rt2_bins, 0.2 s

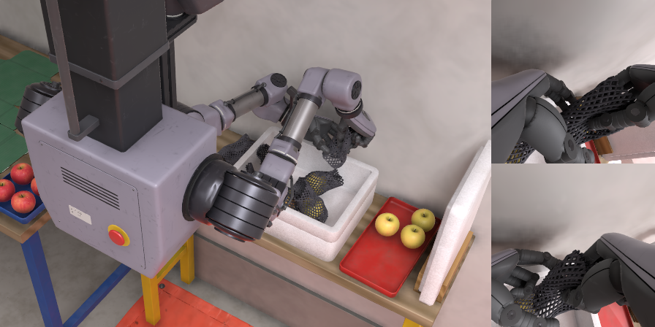R 615 -183 220, -13 25 -96, 74 -62 -26, 3, tips 14 36 125, 21 54 125, 5 55 125, -11 40 64, -27 38 59. L 614 -166 193, -48 -86 -17, -85 42 32, 65, tips 15 -5 125, 24 -85 125, 5 -85 125, -11 -40 66, -27 -37 60. Base. Camera -654 -622 1376, 63 36 -69, 52 -85 3

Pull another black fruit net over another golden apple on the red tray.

0 128 128 128 128 128 128 255 128 128 128 128 128 128 128 128 128 128 128 128 128 128 128 128 128 128 128 128 128 128 128 123 128 127 134 128 128 134 128 128 128 128 128 128 128 128 128 128
